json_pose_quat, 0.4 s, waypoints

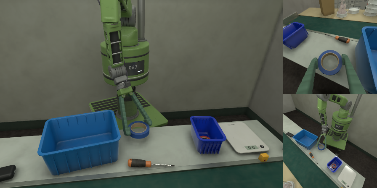R 569 -158 808, 62 9 -78, 14 -99 0, 111. Camera 1222 -482 1407, -78 40 -48, 46 89 1
{"arm": {"position": [0.569, -0.158, 0.808], "rotation": [0.024, -0.940, -0.065, -0.333], "gripper": 0.111}}

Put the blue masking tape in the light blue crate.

{"arm": {"position": [0.565, -0.187, 0.917], "rotation": [0.015, -0.943, -0.033, -0.331], "gripper": 0.099}}
